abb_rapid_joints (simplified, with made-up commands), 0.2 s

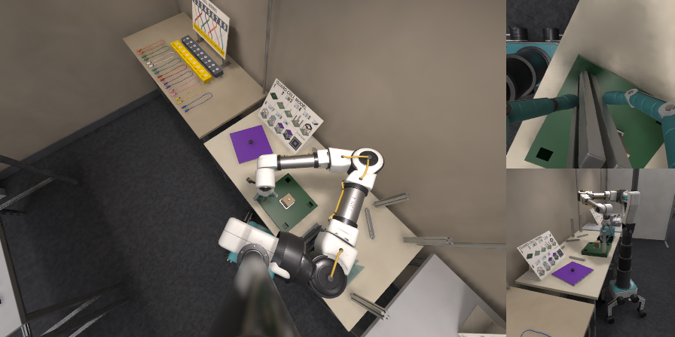R joints 94 10 -104 123 -97 80 -37, 261 52 1022, 6 -4 -100, 87 -49 7, 33, tips 0 -22 198, 21 11 202, -20 12 202. Torso joints 495. Base. Head 24 69. Camera 28 19 1994, 33 15 -93, 40 -91 0
MoveAbsJ [93.7,10.0,-104.4,122.6,-96.9,80.2,-37.1], v10, fine, tool0;
g_MoveTo 33.3;
Set_thumb [0.0,-22.3,198.1];
Set_index [21.5,10.8,202.1];
Set_middle [-19.6,11.7,201.6];
Set_torso [495.1];
Set_base [0.0,0.0,0.0];
Set_head [23.8,68.8];

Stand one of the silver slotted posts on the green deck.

MoveAbsJ [95.8,10.2,-102.8,123.1,-94.1,80.8,-37.4], v80, fine, tool0;
g_MoveTo 35.7;
Set_thumb [0.0,-24.4,197.8];
Set_index [22.4,11.8,201.1];
Set_middle [-21.0,12.6,200.6];
Set_torso [497.2];
